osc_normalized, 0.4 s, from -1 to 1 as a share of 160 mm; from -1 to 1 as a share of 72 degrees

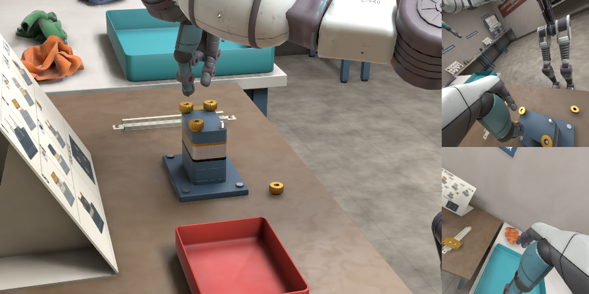R 545 -430 444, 0 0 -100, 100 0 0, 119, tips 21 -14 152, 30 130 154, 6 130 155. L 714 133 176, -1 0 -100, 61 79 -1, 18, tips 21 -31 153, 23 -84 155, 9 -55 93. Camera 837 1342 585, -12 -91 -40, -99 13 1

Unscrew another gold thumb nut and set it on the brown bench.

[0.001, 0.000, 0.000, 0.000, 0.000, 0.000, -1.00, 0.000, 0.000, 0.000, 0.000, 0.000, 0.000, 0.000, 0.000, 0.000, 0.083, -0.070, -0.131, -0.006, -0.001, -0.149, 0.71, 0.000, 0.000, 0.000, 0.000, 0.000, 0.000, 0.000, 0.000, 0.000]
